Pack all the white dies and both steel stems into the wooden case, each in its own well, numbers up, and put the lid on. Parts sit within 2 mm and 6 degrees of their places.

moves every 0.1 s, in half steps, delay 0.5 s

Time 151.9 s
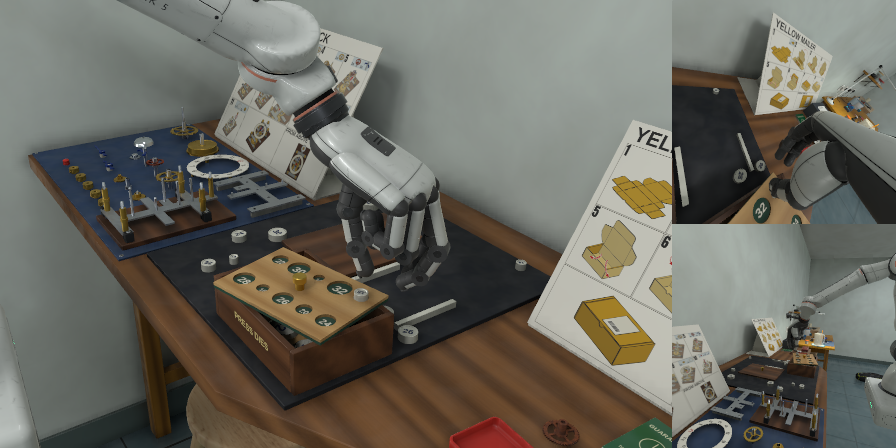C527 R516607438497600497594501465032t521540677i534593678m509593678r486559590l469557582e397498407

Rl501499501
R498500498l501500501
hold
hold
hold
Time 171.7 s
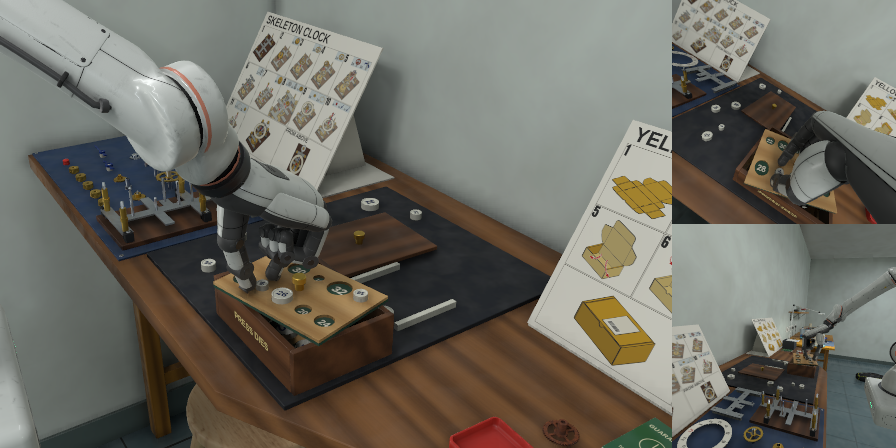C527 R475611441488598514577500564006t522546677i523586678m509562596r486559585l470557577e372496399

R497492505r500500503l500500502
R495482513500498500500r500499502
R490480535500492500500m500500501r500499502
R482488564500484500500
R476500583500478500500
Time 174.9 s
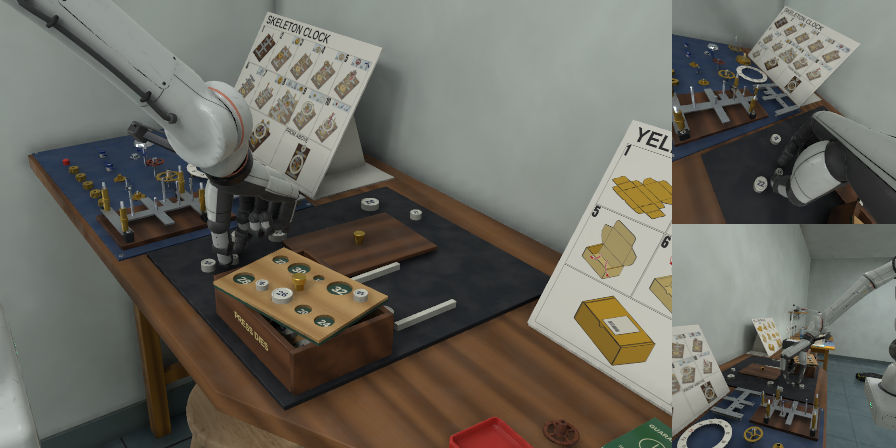C527 R459628487484598508543500590007t521546677i523587679m508562606r486557593l470555585e394498409

Rt500505500
Ri500493499
Rt500503499i500495498m501500499r500500499l500500499
Rt500504498i500494497m501500496r500500496l500500497
Rm500499495l500500496
Rm500500495r500500496
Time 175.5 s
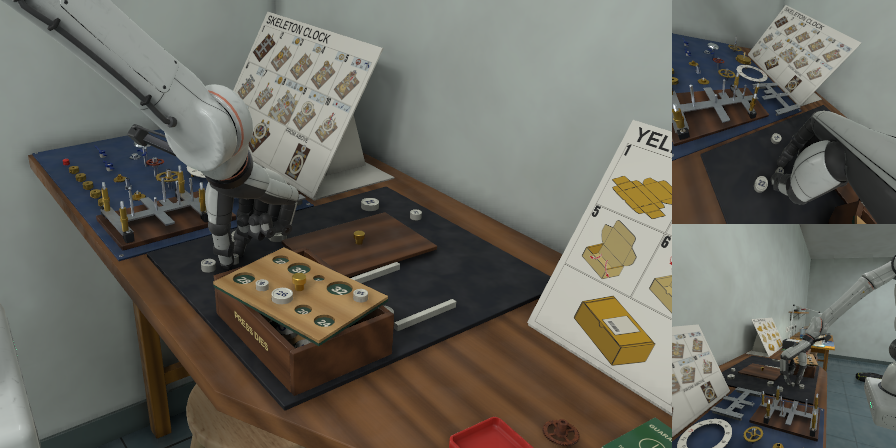C527 R459629487484598508543500590002t521549677i523584679m508562606r486557594l470555585e395498409

Ri501495499m500500495r500500496l501501497
hold
Rm500500496r500501497l500501497
hold
R500490498r499502498
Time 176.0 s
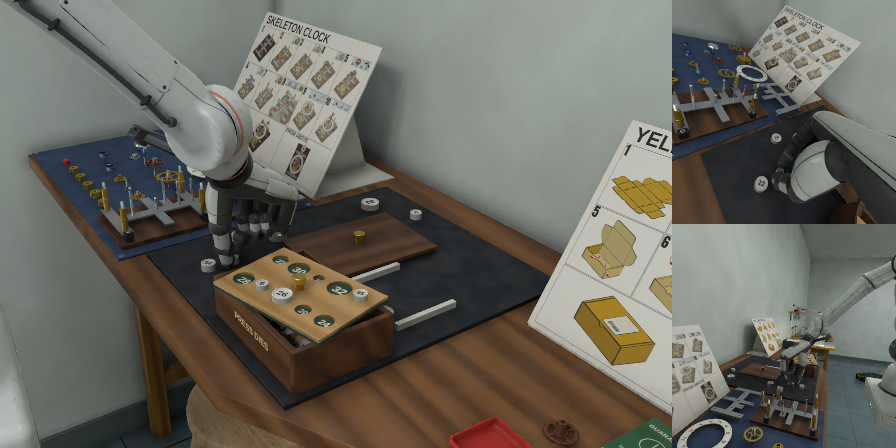C527 R459629487484598508543500590000t521550676i523581678m509562602r486557591l470555582e395498409

R500474498
R506452491500496500500
R517434477500492500500
R533432462500488500500
R547440445500482500500
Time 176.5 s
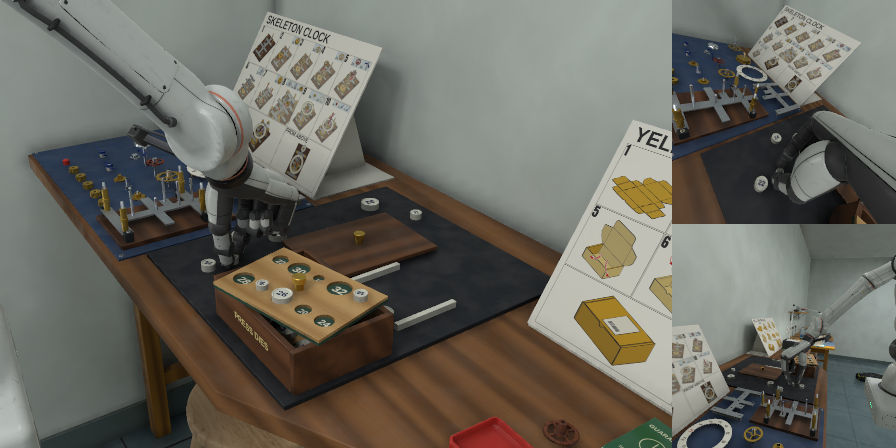C527 R459629487484598508543500590000t521550676i523581679m509562596r486558586l470557578e395498409

R557454435500476502500
R561468429500476502500
R564476426498476502500
R566480424498474502500
R565484426498474502500
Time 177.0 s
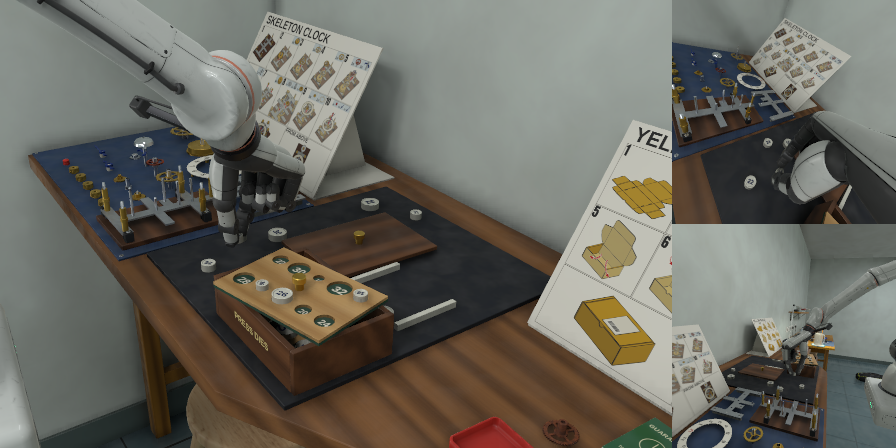C527 R463616482484598507538499593000t521550676i523581679m509562596r486559585l469557577e390497405

R563490428498478502500
R556494432498482502500
R542502448500486502500
R528508465498490500500
R514512485498496500500
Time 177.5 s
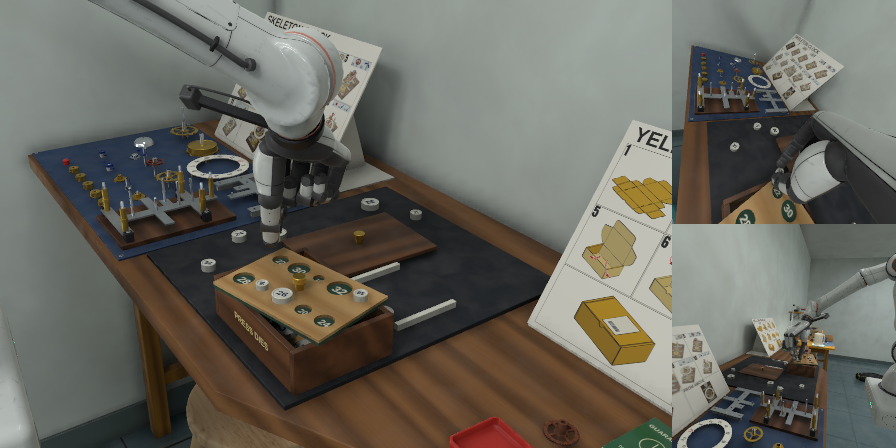C527 R479607464483599504516499599000t521550676i523581679m509562596r486559585l469557577e401499405

R503510495
R500504498
hold
hold
hold
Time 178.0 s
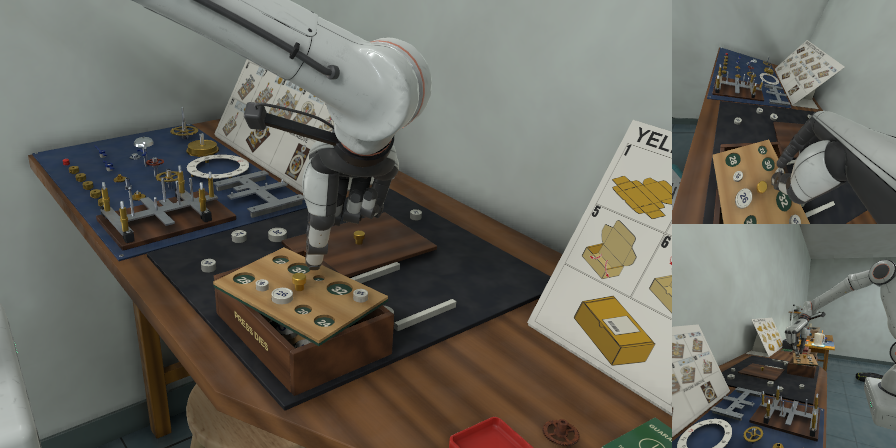C527 R492607448482598501501499600000t521550676i523581679m509562596r486559585l469557577e415503403

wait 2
R497506497
R497512497
R498512500
R498510500
hold
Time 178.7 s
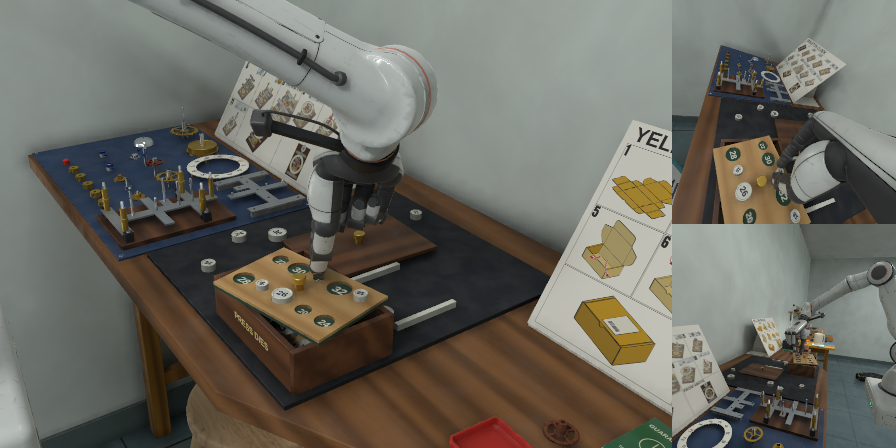C527 R493608448482598501500499600000t521550676i523581679m509562596r486559585l469557577e416504403

hold
hold
hold
Rt500503499i500497499
R498500500t500501500i500499500
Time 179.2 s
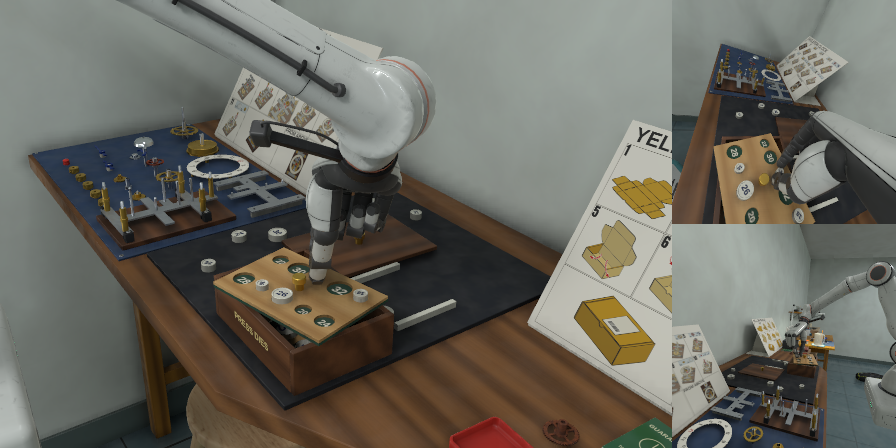C527 R493611448482598501500499600000t521550676i523581679m509562596r486559585l469557577e417504403

Rt500499500i500501500
Rt500499500i500501500
Rt500498500i500502500
Rt500498500i500503500
Rt500496500i499504500
Rt500498500i499505500m500500503r500500503l500500502
Rl500500504
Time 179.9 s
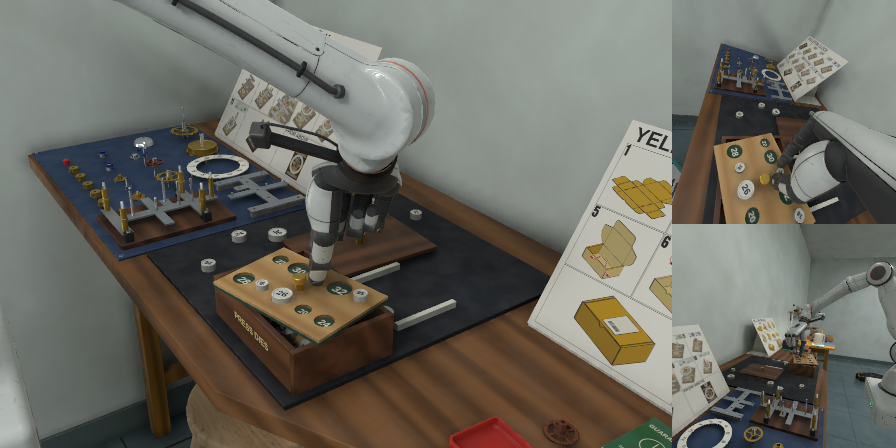C527 R493611448482598501501499600001t521549677i523581679m509562596r486559585l469557577e417504403

Rm500500503r500501504
Rm500500503r500500503
Ri500500499m500500503r500500503l501500502
R498496498m500500503l501500502
R500490498500506498500m499500503r500499502
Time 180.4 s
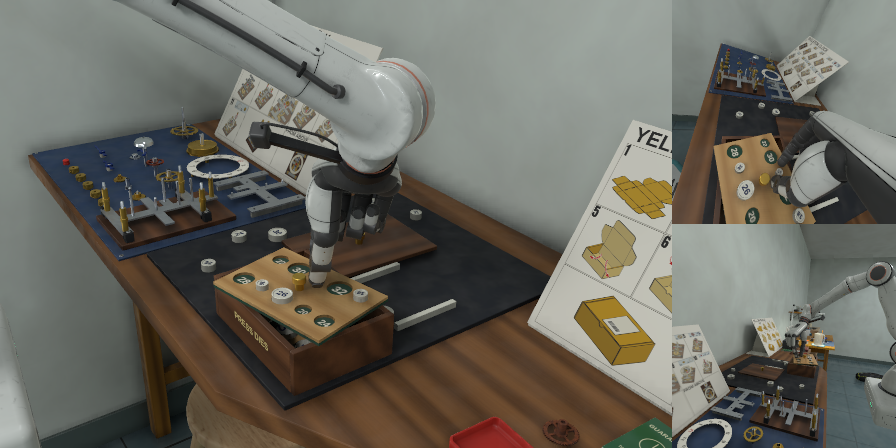C527 R493611448482598501501499600007t521545677i522585679m509562596r486559586l469557578e417504404

R502484500501512496500m499500503r500499502l500499502
R506482501500520492500m500500503
R512482501498528489500m500500502r500499502l501499501
R516486502498534489500r500499501
R520492504499534487500
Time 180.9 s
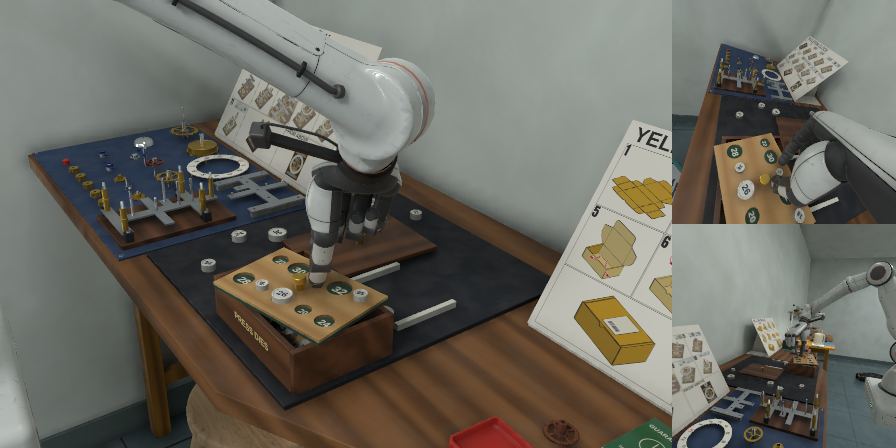C527 R493611448482598501500499600008t521545677i522587678m509562602r486559591l469557582e417504403

R520496504497534487500
R518498504497534487500
R518498504495534487500
R518500504494534489500
R517502506494534489500
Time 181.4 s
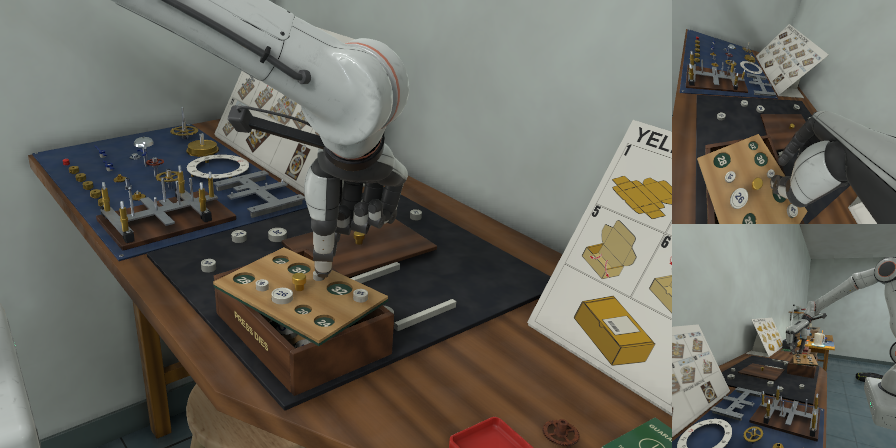C527 R495607448488599503519500598008t521545677i522587678m509562605r486557594l470555584e408501402

R519502506492534488500
R519502506492534490500
R517504506492534490500
R516506503492530490500
R515504505492528490500
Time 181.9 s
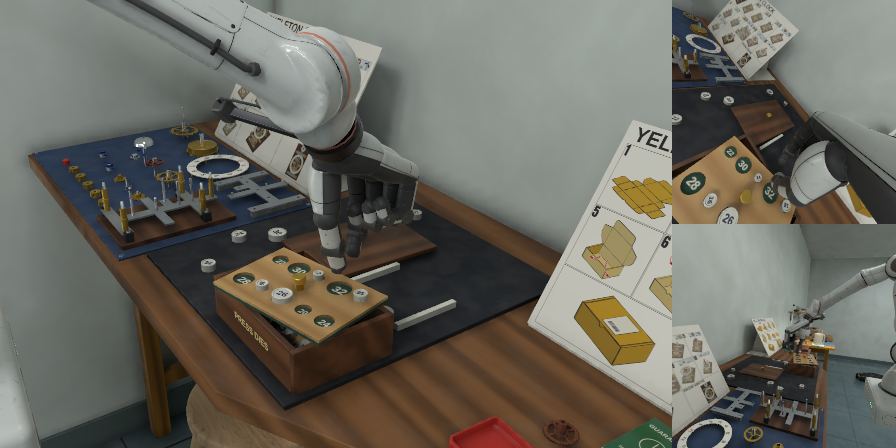C527 R502607449499600500552500585008t521545677i522587678m509562605r486557594l470555584e399498403

R513504505492526492500
R511506505491522494500
R509508504493522494500
R511508505493522494500
R511510505491522496500
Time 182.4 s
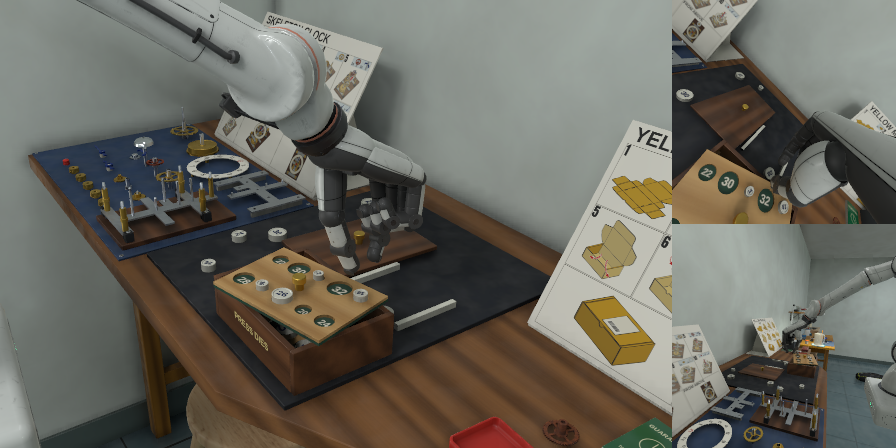C527 R508609450505600493576501565008t521545677i522587678m509562605r486557594l470555584e394497404

R510512502491524496500
R510514502491528496500
R511518505489532495500
R511522505487532495500
R509526504487532495500
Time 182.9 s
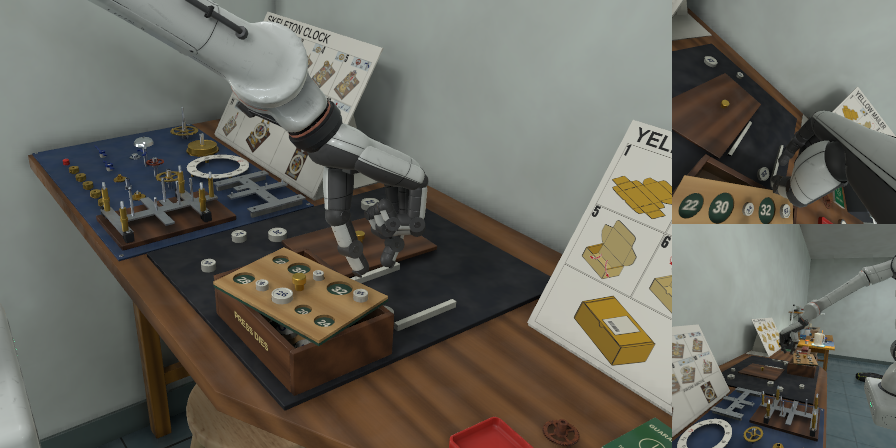C527 R511611451507599485589500546008t521545677i522587678m509562605r486557594l470555584e396498406

R506524501488530497500
R502520500490524498500
R500516500492518498500
R498512500496510499500
R498508500498504500500
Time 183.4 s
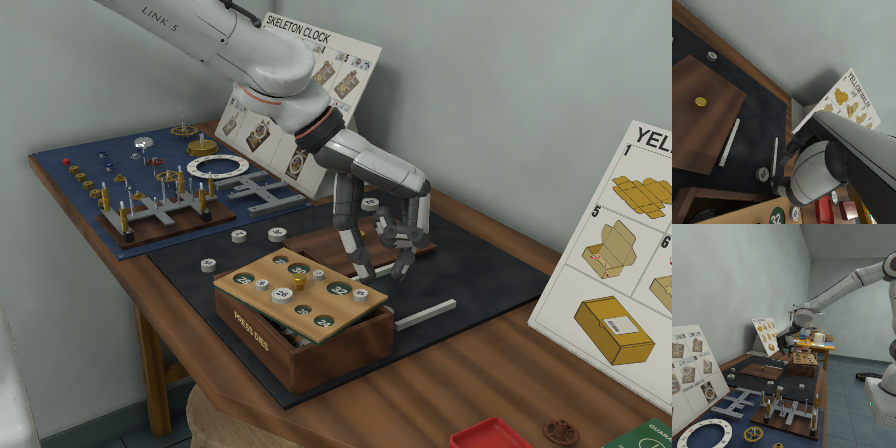C527 R514616451504596474598501520008t521545677i522587678m509562605r486557594l470555584e402500412

hold
hold
hold
hold
hold
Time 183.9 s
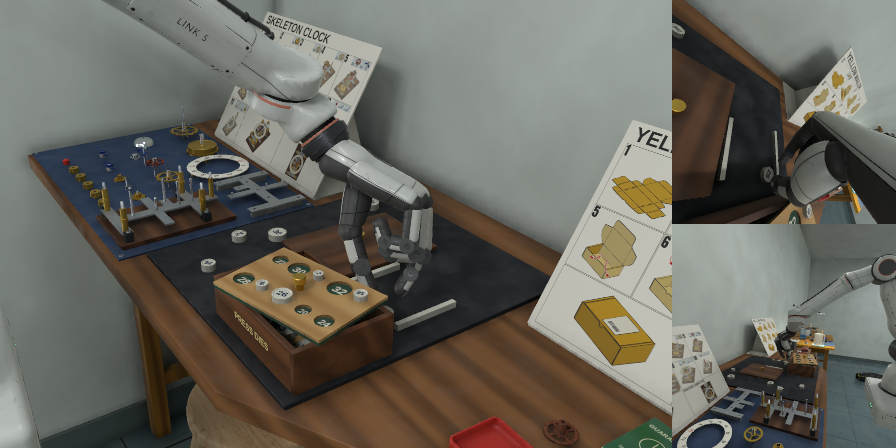C527 R515621452500594467600500500008t521545677i522587678m509562605r486557594l470555584e409504419

R499516496t501494500i499506500
R497532493
R497532493t500495500
R499522496t500501500i500500501
R498512498i500499500m499500500
R498506500
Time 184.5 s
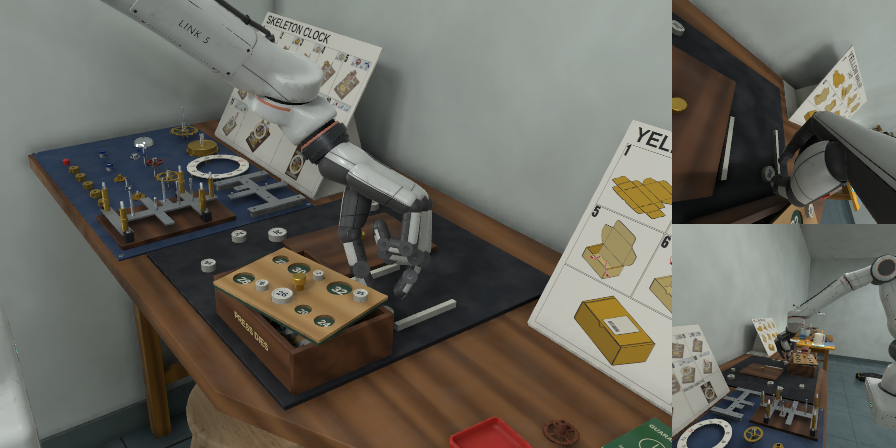C527 R515622452500594466600500499008t521545677i522587678m509562605r486557594l470555584e410504420

hold
Ri500499500
Rt500503500i500498500
Rt500505500i500496500
Rt500505500
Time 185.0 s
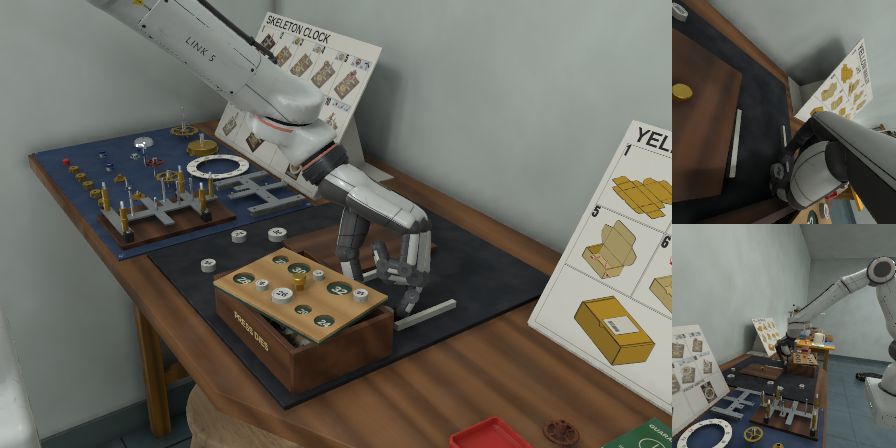C527 R515629451500594466600500499014t521541677i522592678m508562605r486557594l470555584e413505421

Rt501505500i500495500m501500500
Rt501503499i500497499m501500499r500500499
Rt501504498i500495498m501500496r500500496l500501497
Rt501506498i501493498m500499495l501500496
Rm500500495r500500496l501500496
Rm500500495r500500496l500501497
hold
Rm500500497r500501497l500501498
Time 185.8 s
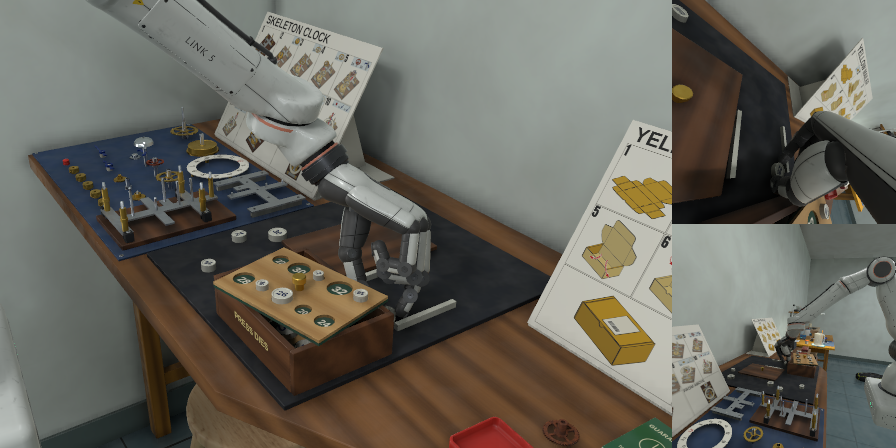C527 R515629451500594466600500499010t521544677i522590679m509562605r486557594l470555584e413505422

R498498498
R498484498m500500498r500502498l501500499
R498462498i500495499
R496434499
R490414498m500500501r499500500
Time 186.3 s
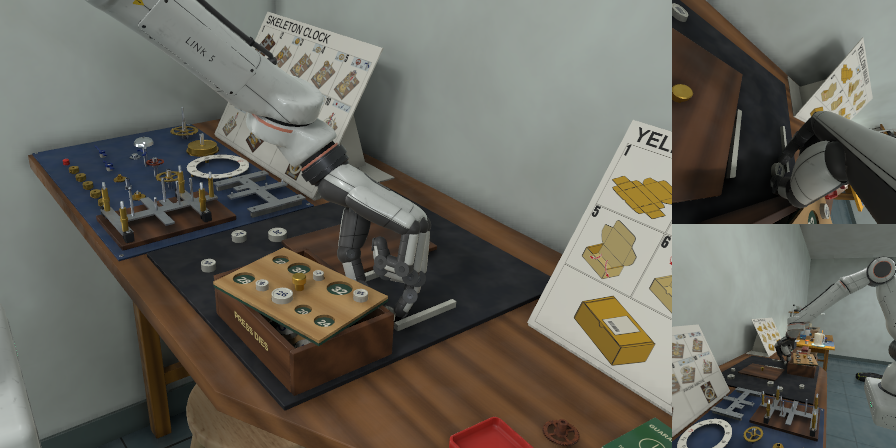C527 R515629451500594466600500499010t521545676i522589678m509562597r486557587l469557579e413505422

R470414497t500505499
R446426494
R422448493
R406470491
R400486490
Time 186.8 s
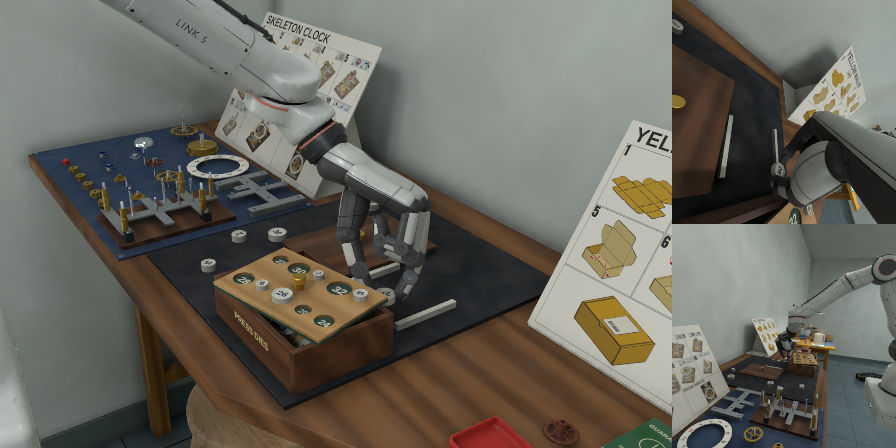C527 R514619451500594466600500499010t521545676i522589678m509562595r486559585l470557577e409503419

R402496491t500506499i501494499
R401504492
R404508491m500500499
R420512492
R442516493
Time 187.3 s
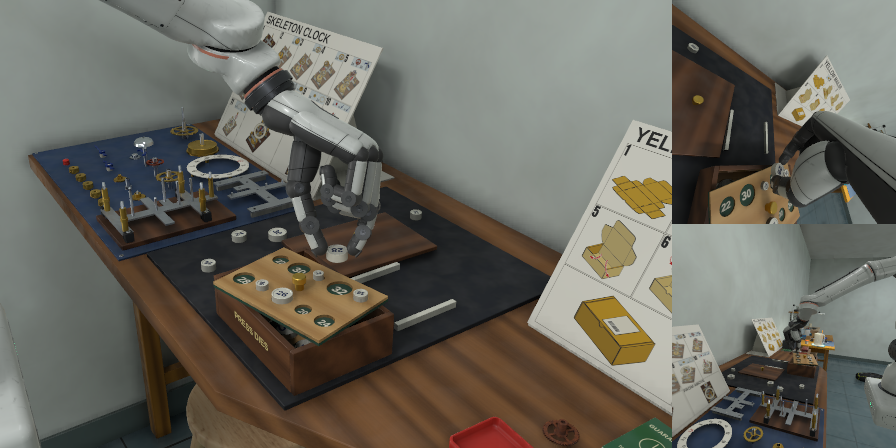C527 R496604449501594467600499500010t521545677i522590678m509562596r486558585l470557577e392497409

R468518497
R488516499
R496510499
hold
hold
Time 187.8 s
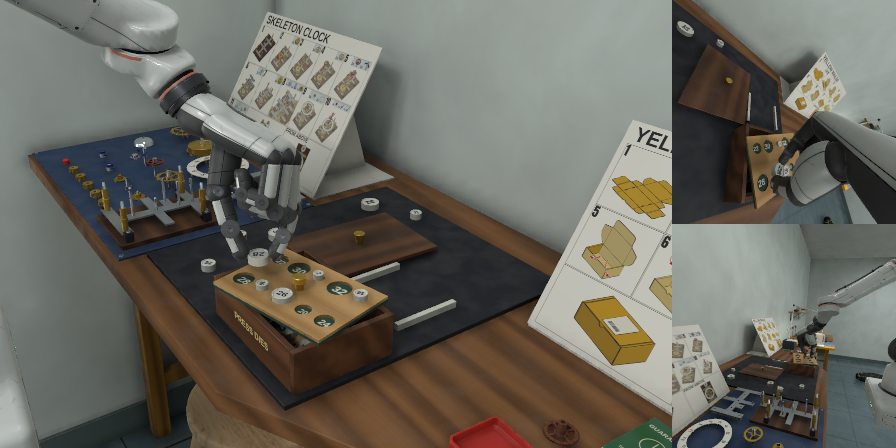C527 R472606448501594467600498500009t521545677i522589679m510562595r486558585l470557577e377496397

hold
Rt500505499m499500501
hold
hold
R498506500
R496512499
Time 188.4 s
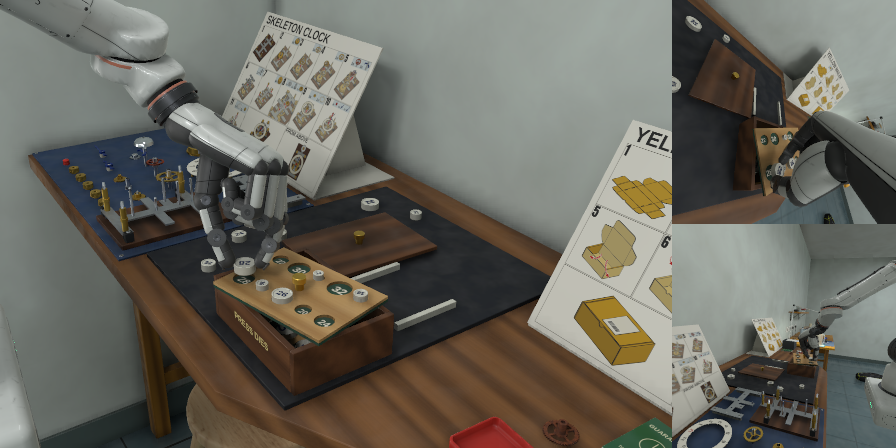C527 R469608447500594466600500499009t521545677i522589679m510562595r486558585l470557577e377496396

R496514499
R498510500
hold
hold
R500500498
